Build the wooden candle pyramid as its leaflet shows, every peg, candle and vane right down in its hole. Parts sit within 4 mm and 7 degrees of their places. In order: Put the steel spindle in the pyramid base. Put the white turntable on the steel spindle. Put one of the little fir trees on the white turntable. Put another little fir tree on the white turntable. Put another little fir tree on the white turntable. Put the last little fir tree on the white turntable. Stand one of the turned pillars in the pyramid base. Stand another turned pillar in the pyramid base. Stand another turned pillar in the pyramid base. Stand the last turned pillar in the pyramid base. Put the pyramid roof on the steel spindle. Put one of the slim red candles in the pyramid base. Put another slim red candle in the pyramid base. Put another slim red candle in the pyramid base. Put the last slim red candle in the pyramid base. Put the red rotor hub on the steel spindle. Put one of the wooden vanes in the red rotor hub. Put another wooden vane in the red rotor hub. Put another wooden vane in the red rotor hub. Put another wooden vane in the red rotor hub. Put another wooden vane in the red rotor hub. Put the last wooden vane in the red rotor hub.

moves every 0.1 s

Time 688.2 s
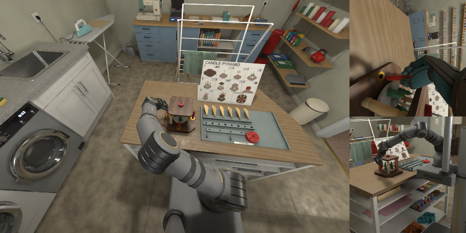C554 R488648370549587508486499599007t513529604i520549606m506550605e492574272

R503509500
hold
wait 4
R502499500
hold
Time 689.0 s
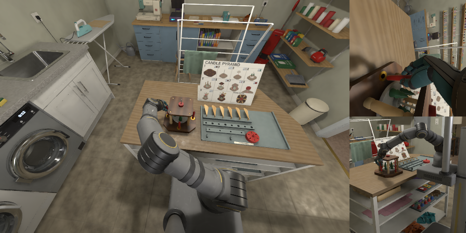C554 R489650370549587508486499599007t513529604i520549606m506550605e492575272

hold
hold
R501503499502500505500
R502506498503500509500
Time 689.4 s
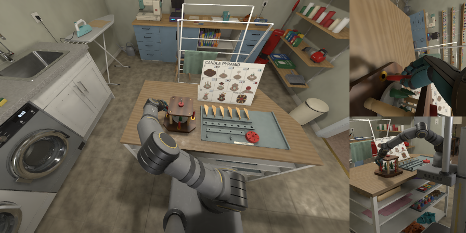C554 R489651369546588509486497599007t513529604i520549606m506550605e492574272

R502507498503500509500t502508498i499494498
R501506499502500507500
R501505500
R501504500
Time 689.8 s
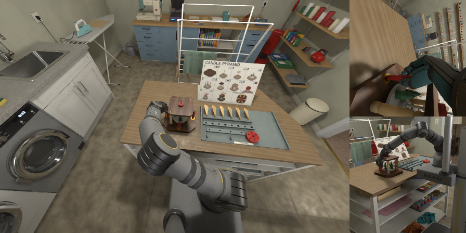C554 R489653369539591511486494599007t513529605i520549606m506549605e492573271

R501504500
R501505501
R501507501
R501508501
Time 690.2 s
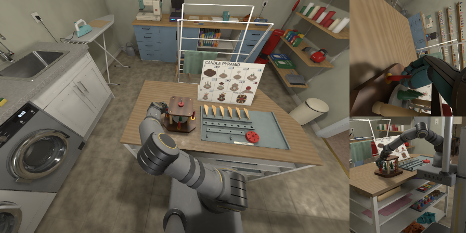C554 R489655369539591511486494599007t513529605i520549606m506549605e492575272

R501508500
R501506500
hold
hold
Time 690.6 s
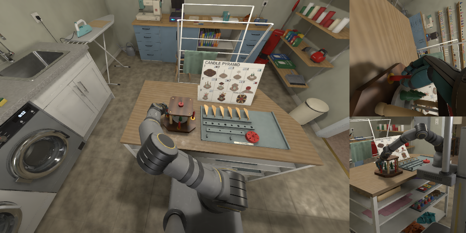C554 R489657369539591511486494599007t513529605i520549606m506549605e491576272

Rt501507498i499496498m500498499
Rt500502500i500499500m500499500
Rt500499500i500501500m500501500
Rt500499500i500501500m500501500
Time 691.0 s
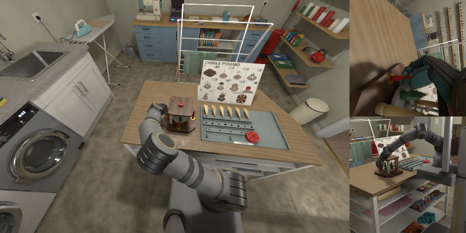C554 R489657369539591511486494599010t513528605i521550606m506550605e491576272

Rt501498500i500502500m500502500
Rt501498500i500503500m500503500
Rt500495500i500506500m500506500
Rt500492500i500509500m500508500
